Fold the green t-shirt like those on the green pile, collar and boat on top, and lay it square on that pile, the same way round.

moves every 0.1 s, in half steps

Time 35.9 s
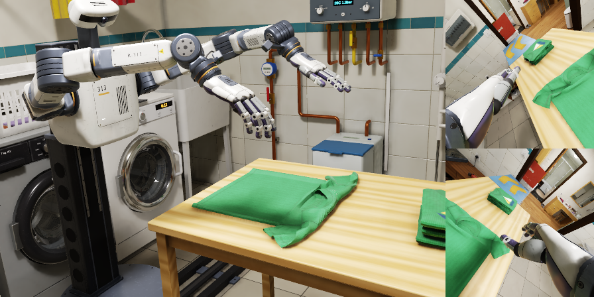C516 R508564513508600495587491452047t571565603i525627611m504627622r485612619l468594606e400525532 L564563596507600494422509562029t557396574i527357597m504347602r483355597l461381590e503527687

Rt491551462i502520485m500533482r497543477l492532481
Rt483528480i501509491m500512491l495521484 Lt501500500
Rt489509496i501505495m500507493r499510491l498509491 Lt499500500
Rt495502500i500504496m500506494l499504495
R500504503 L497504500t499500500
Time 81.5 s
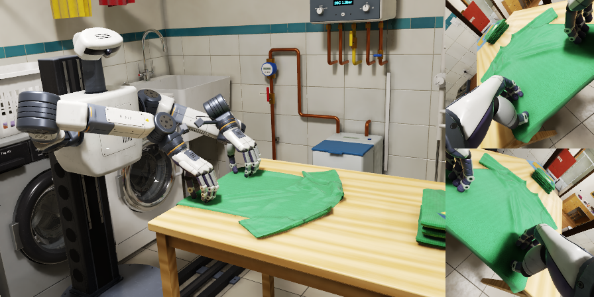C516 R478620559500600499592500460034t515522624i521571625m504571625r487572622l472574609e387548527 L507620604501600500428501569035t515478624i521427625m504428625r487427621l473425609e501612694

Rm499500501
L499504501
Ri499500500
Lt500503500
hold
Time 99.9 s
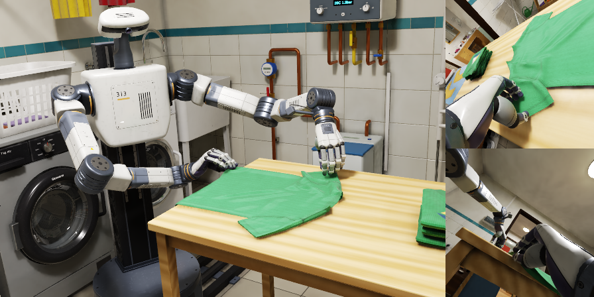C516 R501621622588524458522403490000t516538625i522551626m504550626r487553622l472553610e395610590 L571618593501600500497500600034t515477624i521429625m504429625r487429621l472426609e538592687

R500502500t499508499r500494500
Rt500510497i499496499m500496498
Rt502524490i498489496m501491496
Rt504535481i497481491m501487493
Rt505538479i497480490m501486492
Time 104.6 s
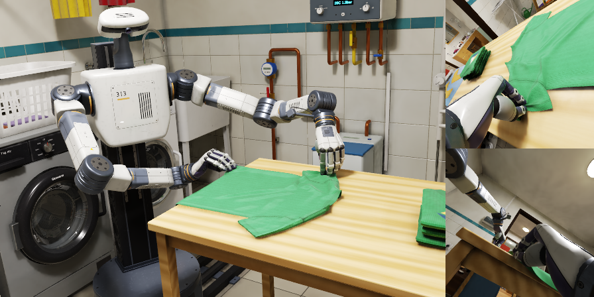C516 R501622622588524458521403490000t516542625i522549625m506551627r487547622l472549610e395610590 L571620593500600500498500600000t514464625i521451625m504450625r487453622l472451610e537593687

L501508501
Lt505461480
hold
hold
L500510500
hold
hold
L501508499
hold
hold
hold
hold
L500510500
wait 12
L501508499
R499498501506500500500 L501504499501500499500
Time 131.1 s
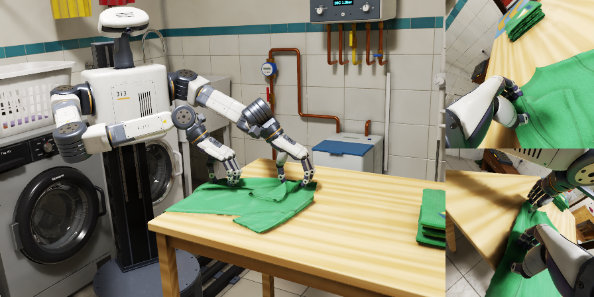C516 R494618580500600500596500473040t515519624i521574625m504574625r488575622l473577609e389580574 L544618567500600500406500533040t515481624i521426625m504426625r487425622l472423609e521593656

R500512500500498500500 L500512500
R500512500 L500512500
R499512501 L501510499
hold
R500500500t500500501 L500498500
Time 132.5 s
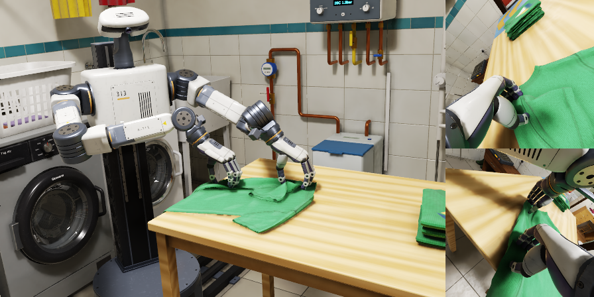C516 R494619580500600500596500474040t515520625i521574626m504574625r488575622l473577609e388580574 L544619567500600500406500533040t515481624i521426625m504426625r487425622l472423609e521594656

L501506499
hold
Ri500500499
Rt500499499
hold
Lr500499500
hold
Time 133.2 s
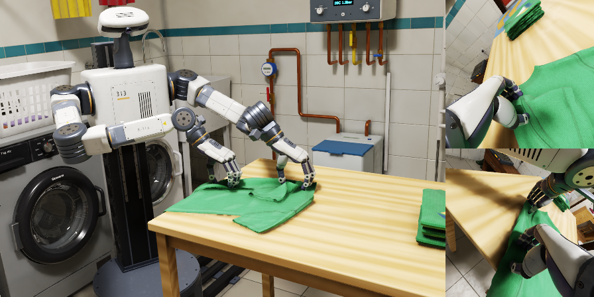C516 R494619580501600500596499474040t515519624i521574625m504574625r488575622l473577609e388581574 L544620567500600500406500533040t515481624i521426625m504426625r487425622l472423609e521594656

Rr499500500
Rt500499501
R503504500501502501500 L503504497500502497500
R508504500501504501500 L506506495500504497500
R514504501499506501500i500501500 L510506491500504500500
R518504502499506501500i500501501 L515506489501506501500
R522504504500506500500i500502501r501500500 L518506487500508500500t501498500
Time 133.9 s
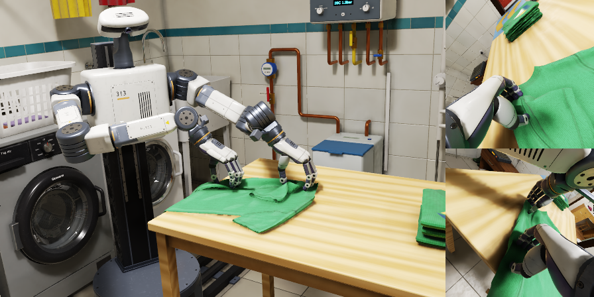C516 R496619580500600500596500470041t515518625i521573625m504574625r487575622l473577609e391580575 L546620566500600500407500536042t515482624i521426625m504426625r487425622l472423609e521593655

R524504502501508501500t500501500 L519506485499508499500t501497500
R527504503500508500500 L519506482499508499500
R527506503500508500500 L519506482501508499500
R527506503500508500500i500503500 L519506482501508499500t501497500
R525504501501510501500t501501500 L518506484500508500500
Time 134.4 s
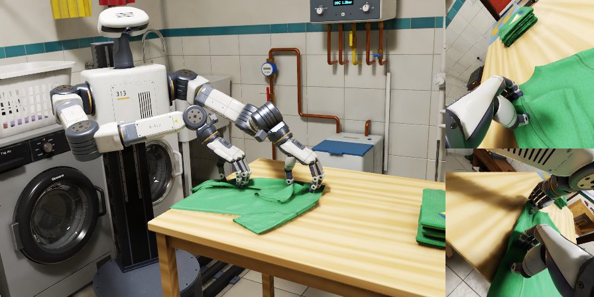C516 R501619581500600500593500464040t514518625i521573625m504574625r488575622l473577609e397580578 L550620562501600501410500543041t515482625i521426625m504426625r487425622l472423609e520591653

R525504501500510500500 L519506482500508500500t501497500
R525504501500508500500 L519506482499508499500
R525506501500508500500t501501500 L519506482499508499500
R527504500500508500500 L518506484500508500500
R527504500500508500500m500501500 L519506482500508500500t501497499
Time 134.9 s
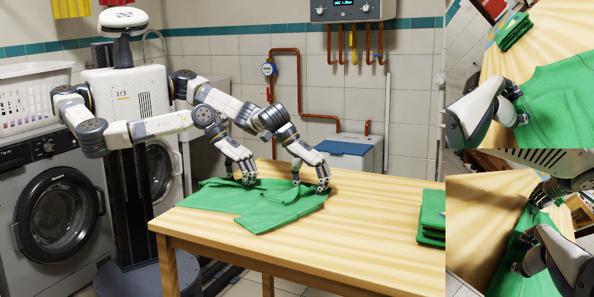C516 R507619582500600500590500457040t515519625i521574625m504574625r488575622l473577609e403579581 L554620558500600500413500549040t515481625i521426625m504426625r487425622l472423609e519589651

R527504500500508500500t501502499 L519506482500508500500
R525506501499508501500 L516506482499508499500
R525506501499508501500t500501500 L516506482499508499500
R525504501500508500500 L516506482499508499500
R524504500500508500500 L518506484500508500500t501499500
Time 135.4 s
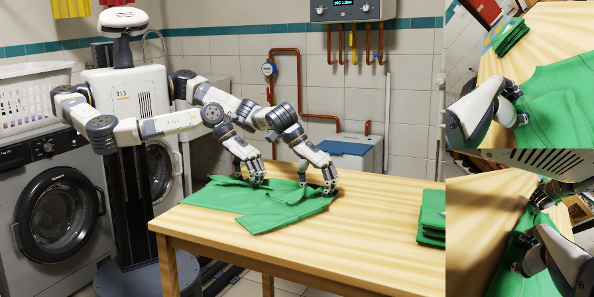C516 R513619582500600500587500451040t515520624i521575625m504575625r488575622l473577609e409578585 L558620554500600500416500555039t515480624i521426625m504426625r487425622l472423609e517585647

R521506500500506500500i501502501 L513506485500506500500
R518506499500504500500t500499500 L512506486500506500500t501499501
R513506499500504500500 L509506489
R509506498
R506506500
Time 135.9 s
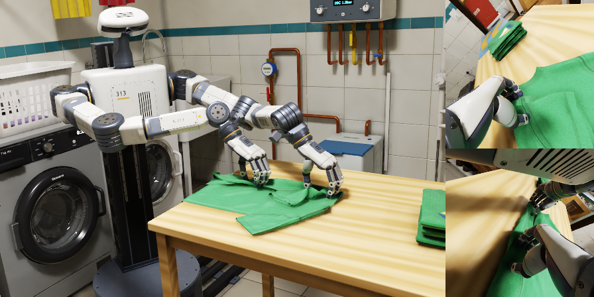C516 R516619582500600500585500447040t515519624i521574626m504575625r488575622l473577609e413578587 L560620552500600500419500558041t515482625i521426625m504426625r487425622l472423609e515582645

Ri500502500
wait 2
L504508499t501497499
hold
Ri500502500
hold
R501504499 L501506499
R501500499m500499500 L501502499
R501494499501500501500e500482497 L501496499500500497500
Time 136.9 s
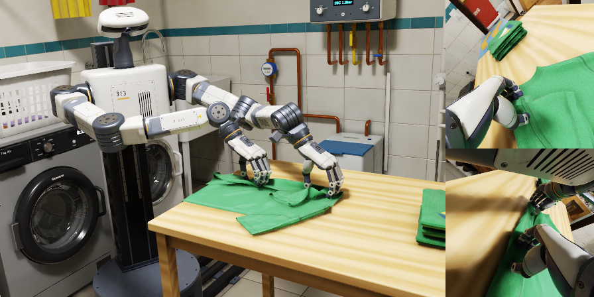C516 R517619582500600500585500447040t515519624i521575625m504575625r488575622l473577609e413578588 L560620551500600500419500558040t515480624i521426625m504426625r487425622l472423609e515582645

R503484500e503474497 L501486499
R500474500e500466494 L500476500
R500468503i501500500m500501500e497462494 L499466501497502497500t500500501
R500464500i500499500e495456494 L499462501t499502500
R500468500e503462497 L501468501497500497500t499502500
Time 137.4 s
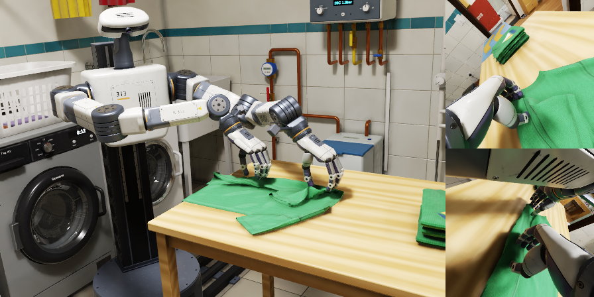C516 R517613582500600500585501447041t515519624i522576626m504575625r488575622l473577609e413569586 L560614551503600499419503559039t515479624i521426625m504426625r487425622l472423609e517581645

R499474499e497470497 L503474500
R499482499i500499500e501474499 L500484500
R500488500e501480499 L500488500
R500494500e500490500
Re500498500
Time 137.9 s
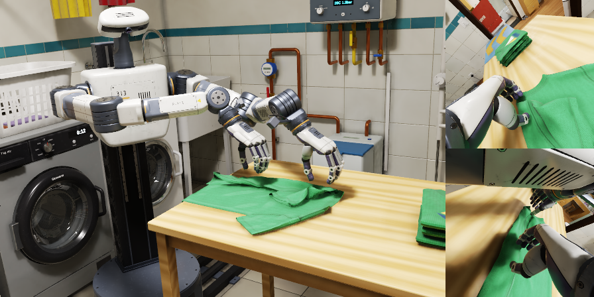C516 R517608582499600500585501447040t515519624i521574626m504575625r488575622l473577609e413563586 L560609552503600498419504558040t515481624i521426625m504426625r487425622l472423609e517579645

L500500500
hold
hold
R496496498 L497494503499502499500
R489492497 L494486508499504499500
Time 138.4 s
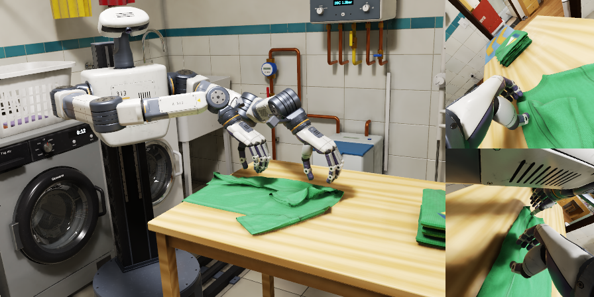C516 R516608581499600500585501447040t515519624i521574626m504575625r488575622l473577609e413563586 L560609552504600498419504559040t515481624i521426625m504426625r487425622l472423609e517579646

R478484493 L491476517499508499500
R466476490499500499500 L485464525499512499500
R457468488500502497500 L479452533499516499500
R448462485500502497500 L473444538499518499500
R443458482499502499500e441476468 L470442544499520499500
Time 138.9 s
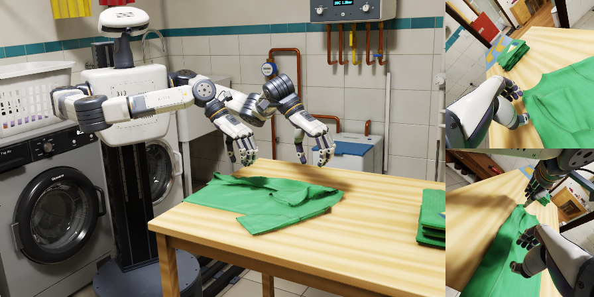C516 R506601578501600500584499447040t515519624i521574626m504575625r488575622l473577609e404561580 L555598559505600496427507568040t515481624i521426625m504426625r487425622l472423609e524582654

R440458479499502499500e443472471 L467444544499520499500
R439460477499502499500 L464448544499522499500
R436462477499502499500 L460452542497522500500
R435464476499502499500 L457458542496522498500
R436462474500504497500 L454464542496520498500
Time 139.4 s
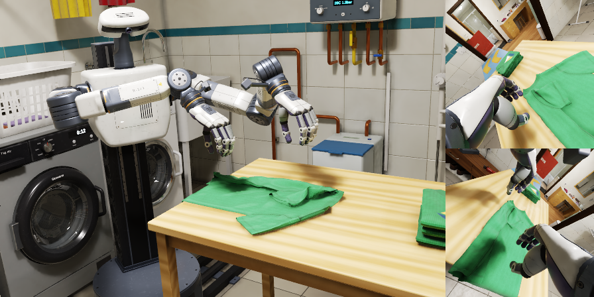C516 R491591573503600498583496445040t515519624i521574626m504575625r488575622l473577609e388556573 L545586570506599492441510580040t515481624i521426625m504426625r487425622l472423609e530583663

R436464474499504499500 L451468542496518498500e518502535
R435466473499504499500 L449470542496516498500
R435466473499504499500 L449470542496516498500
R433468472499504499500 L449472542496516498500
R432468470499504499500e434484493 L444474543496516498500
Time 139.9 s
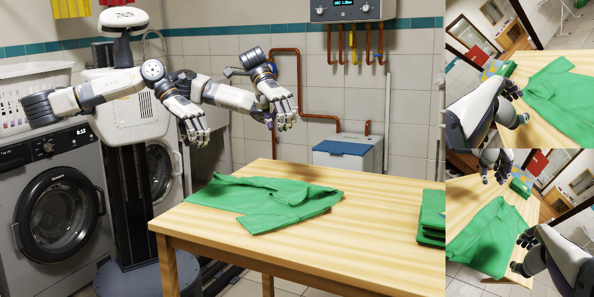C516 R476583567505600497581494442040t515519624i521574626m504575625r488575622l473577609e372553569 L534579579507599487452515587040t515481624i521426625m504426625r487425622l472423609e534584671

R433470469499504499500 L443478544496516498500
R435472470500504500500 L443482544496516498500
R433472469499504499500 L443484544494516497500
R439476472499504499500 L446488539496514498500
R447480475499504499500 L452492533496512498500
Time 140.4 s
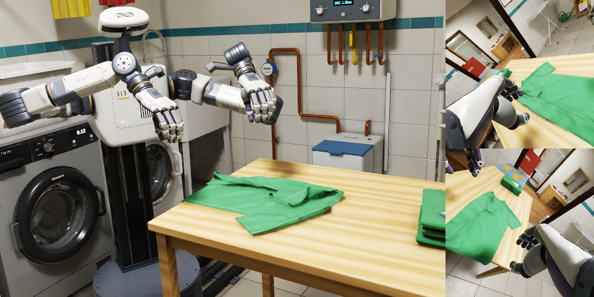C516 R458575558507600495579491439040t515519624i521574626m504575625r488575622l473577609e356551569 L518574591507598481466520592040t515481624i521426625m504426625r487425622l472423609e536586677

R461486481 L463496525497508500500
R474490486500502500500 L477500516500506500500
R488496492 L487500509
R494498497 L494500503500502500500
hold
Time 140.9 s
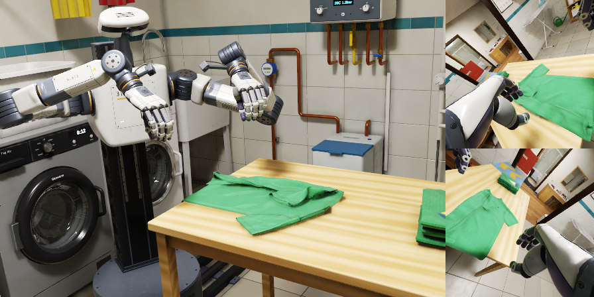C516 R453574556507600495578491438040t515519624i521574626m504575625r488575622l473577609e351552569 L514574594507598480469521593040t515481624i521426625m504426625r487425622l472423609e536587678

R500500500
hold
B500499500
B503494500
B508485500
B514474500
B519464500
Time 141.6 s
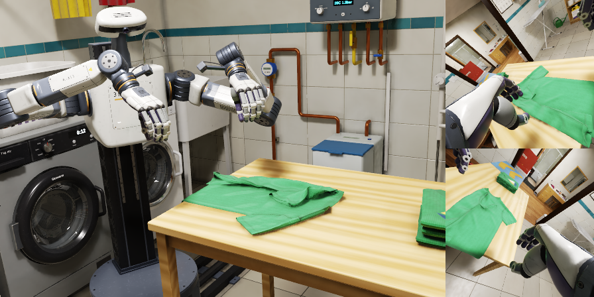C516 R450573552507600494578491438040t515519624i521574626m504575625r488575622l473577609e347552564 L511574590507598480469521593040t515481624i521426625m504426625r487425622l472423609e533587673

B523456499
B527449499
B530444499
B532440500
B533439500
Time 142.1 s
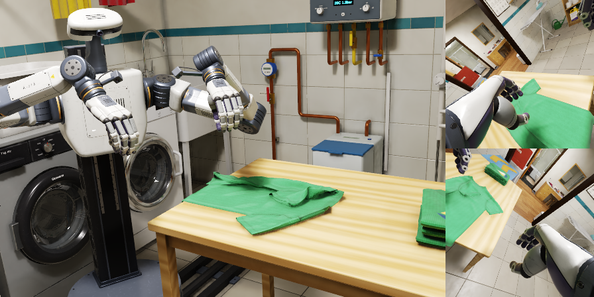C516 R433574526507600495578491438040t515519624i521574626m504575625r488575622l473577609e330552539 L493574564507598480469521593040t515481624i521426625m504426625r487425622l472423609e516587648

B532439500
B531440499
B530445499
B527451499
B523457500
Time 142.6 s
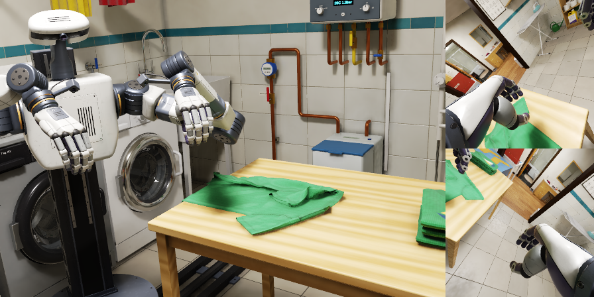C516 R413574497507600495578491438040t515519624i521574626m504575625r488575622l473577609e311552511 L474574535507598480470521593040t515481624i521426625m504426625r487425622l472423609e497587620

B518466500
B513476500
B507486500
B503495501
B500500507
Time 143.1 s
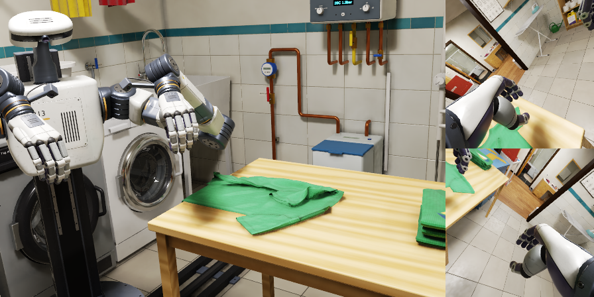C516 R406574487507600495578491438040t515519624i521574626m504575625r488575622l473577609e304552500 L467574524507598480470521593040t515481624i521426625m504426625r487425622l472423609e490587609

B499501516
B500500527
B501499537
B500499546
B500500555
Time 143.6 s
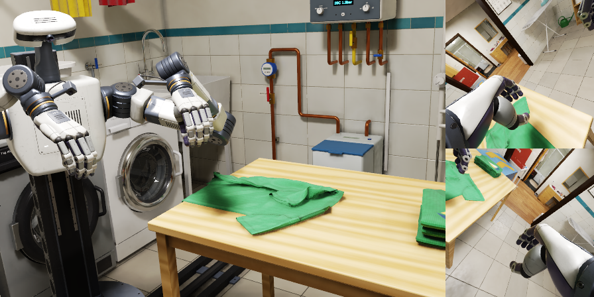C516 R421574493507600496584491446040t515519624i521574626m504575625r488575622l473577609e317552496 L477574537509598481460521589040t515481624i521426625m504426625r487425622l472423609e491587623

B500500563
B500500569
B500500574
B500500579
B500500582
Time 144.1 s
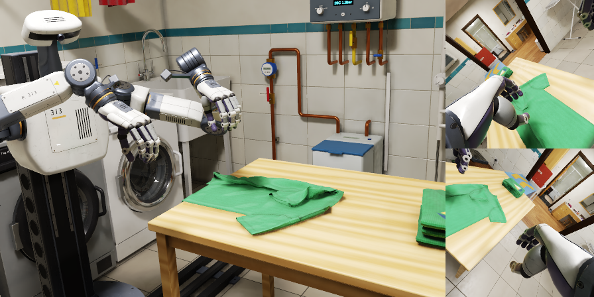C516 R452574514508600498595492469040t515519624i521574626m504575625r488575622l473577609e351552491 L496574570513598483439521576040t515481624i521426625m504426625r487425622l472423609e488587657

B500500585
B500500586
B500500584
B500500583
B500500580
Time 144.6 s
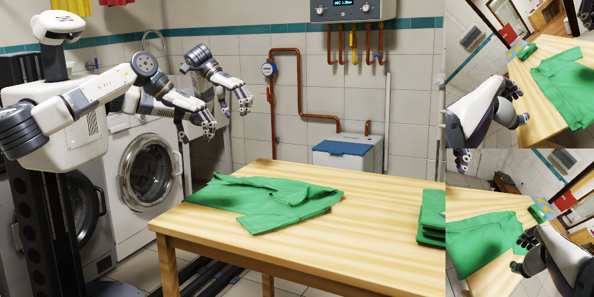C516 R481574548508600500600492499040t515519624i521574626m504575625r488575622l473577609e392552496 L506574615518598488419521555040t515481624i521426625m504426625r487425622l472423609e472587695

B500500577
B500500571
B500500563
B500500556
B500500549
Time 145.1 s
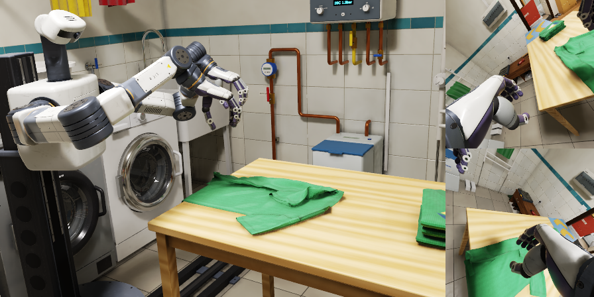C516 R496574581508600502597492523040t515519624i521574626m504575625r488575622l473577609e423552509 L504574652520598493408521533040t515481624i521426625m504426625r487425622l472423609e452587722

B500500539
B500500529
B500500520
B500500509
hold
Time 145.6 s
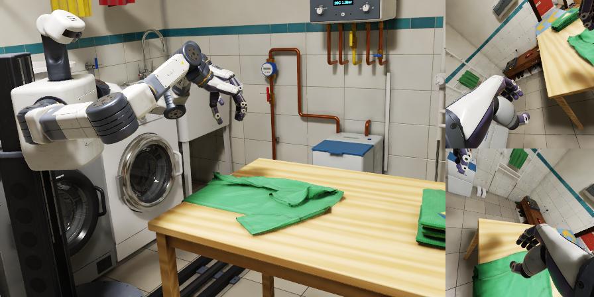C516 R500574595508600503594491532040t515519624i521574626m504575625r488575622l473577609e434552516 L501574666521598495405521524040t515481624i521426625m504426625r487425622l472423609e442587731

hold
R501500489t500503500i500498500m500499500r500497500l500497500 L495502488499502499500t500505500i500495500m500495500r500495500l500495500 B500500500
R501500477t501514498i500492499m500497500 L488504481497504494500
R499502460499500501500t500506499i500496499m500498499l500498500 L479508465496504490500r500497500
R500504446500502503500t501516496i499491498m500494499 L472508452495506486500
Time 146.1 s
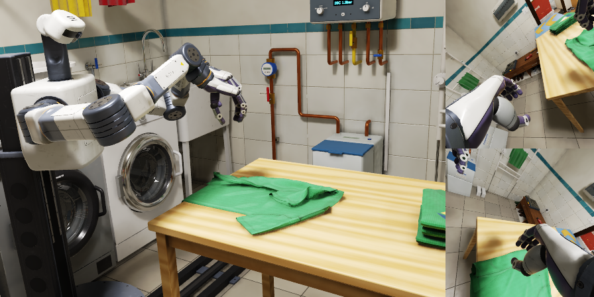C516 R500574591508600503594492532028t516528623i521569625m504573625r488572622l473574609e432552513 L499574663524597493407525526049t515485624i521421625m504421625r487420622l472418610e442589730

R500506435500502503500t499494501i500503500m500499500 L469514439494508484500
R502506428500502503500i500504501m500500501 L465518435492510483500
R502508425498502504500 L463520430491510481500
R503510427 L461520430491510481500
R505512428498502504500e463504469 L462522432491510481500
